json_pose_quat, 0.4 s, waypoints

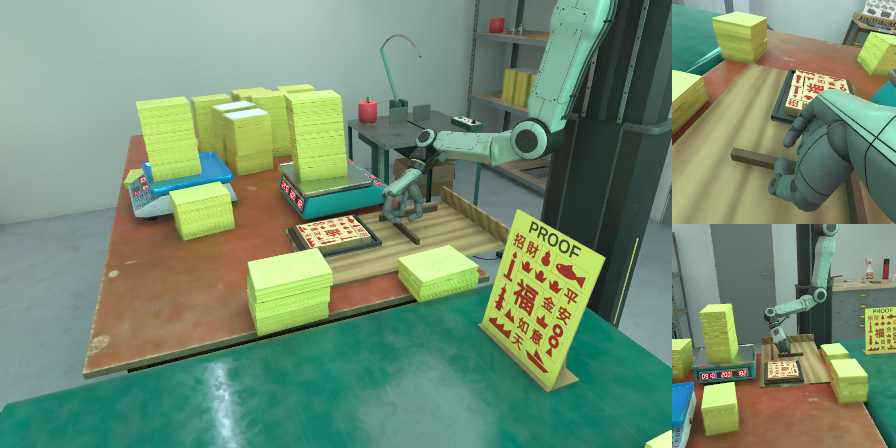R 280 -324 822, 15 42 -89, 94 -33 0, 8, tips 22 37 128, 24 76 130, 8 52 90, -13 49 79. Base. Camera 1111 614 1439, -48 -76 -44, -83 55 -4
{"arm": {"position": [0.280, -0.324, 0.822], "rotation": [0.132, -0.794, -0.563, -0.188], "gripper": 0.008, "thumb": [0.022, 0.037, 0.128], "index": [0.024, 0.076, 0.130], "middle": [0.008, 0.052, 0.090], "ring": [-0.013, 0.049, 0.079]}, "base": [0.000, 0.000, 0.000]}

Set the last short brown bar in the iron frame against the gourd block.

{"arm": {"position": [0.281, -0.324, 0.802], "rotation": [0.135, -0.795, -0.558, -0.193]}}
